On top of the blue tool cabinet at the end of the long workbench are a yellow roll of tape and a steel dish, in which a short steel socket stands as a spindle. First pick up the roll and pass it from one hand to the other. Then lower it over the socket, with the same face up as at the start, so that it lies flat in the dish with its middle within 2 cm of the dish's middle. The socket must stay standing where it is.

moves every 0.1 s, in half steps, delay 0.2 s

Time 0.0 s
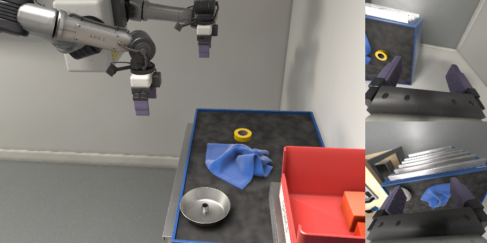C531 R470629487500600500514500599094e395554474 L520626585500600500514500599094e521613660

hold
B505500500
B516500500
B532500500
B547500500
B557500500
B560500500
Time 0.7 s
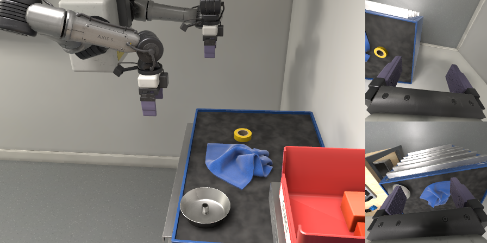C531 R478629486500600500514500599094e401554473 L527626584500600500514500599094e527613659

B557500500
B549500500
B536500500
B520500500
hold
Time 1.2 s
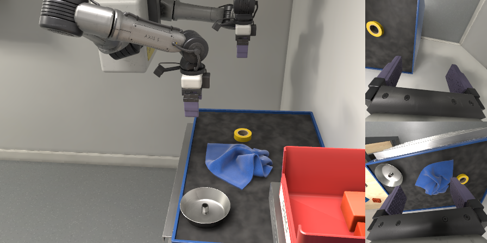C531 R507629482500600500514500599094e429554469 L557626580500600500514500599094e556613655

hold
hold
hold
hold
hold
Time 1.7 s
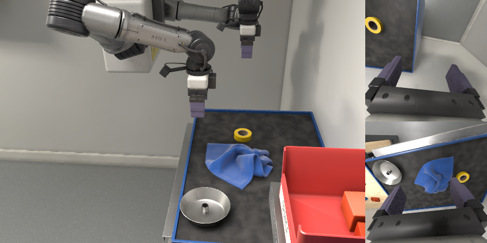C531 R509629482500600500514500599094e434554469 L559626580500600500514500599094e561613654

hold
R511504512503506499477 L498506492499496506486e499502497
R526510526506514499500 L499512483495492511500e499502497
R542518543508524498500 L496520472493486519500e500496493
R552522556511530497500 L497524463490482524500e500496493
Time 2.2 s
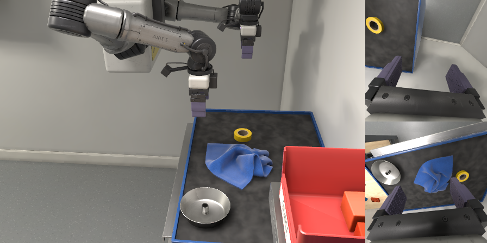C531 R511629484500600501516499599094e435554468 L559627579497600499512501599094e561613654

R558524562512532496500 L496528457489480526500e498504492
R557524559512532496500 L494530456488478528500e498506492
R546518547509526496500 L494530454486478529500e497510493
R532512532507518497500 L495528455486478529500e494522487
R517504515504510498500 L495528455486478529500
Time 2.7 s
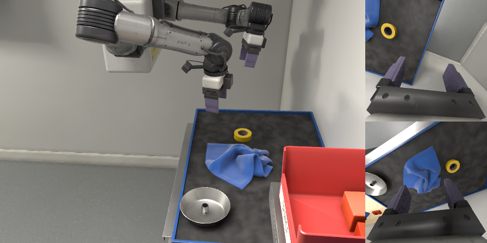C531 R524635497504599509541490591071e451558464 L558634569477597488494510599080e560614652

R506502506 L495528455488478528500
R502500501501500498500 L495530455489478529500
R500500500 L495528455486478529500
L495528455486478529500
L497528456488478528500
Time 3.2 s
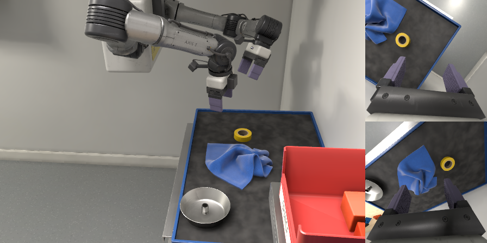C531 R527636501506599511546487588071e456558465 L556641557457586472471516594080e558622647

L498528454489478529500
L497528456489478529500
L495528455486478529500
L494530456488478528500
L496530457488478528500
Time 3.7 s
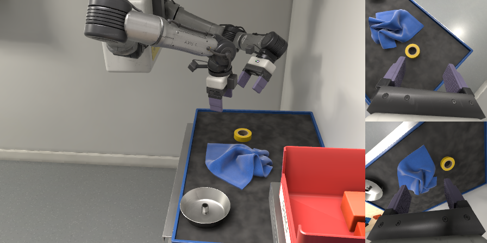C531 R527636500506599511546487588071e456558465 L556648546444569454449515585080e553633642

L495530459488478528500
L494534461486478529500
L490534463488478528500
L491534466489480529500
L491530469489482526500
